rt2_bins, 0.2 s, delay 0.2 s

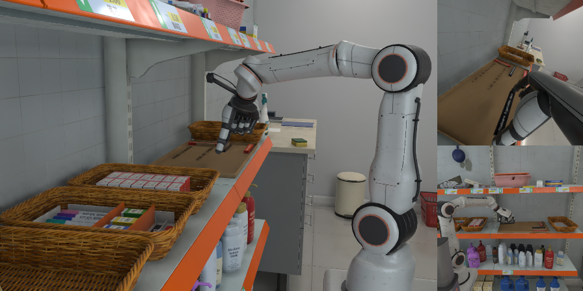R 521 -346 95, 33 -5 -94, 4 -100 6, 91, tips 21 -9 177, 21 144 178, 9 63 92, -14 60 81, -31 59 74. Base. Camera 223 1021 357, 22 -96 -19, -97 -23 1

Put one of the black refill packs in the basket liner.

0 127 166 133 126 126 129 114 128 128 128 128 128 128 128 128 128 128 128 128 128 128 128 128 128 128
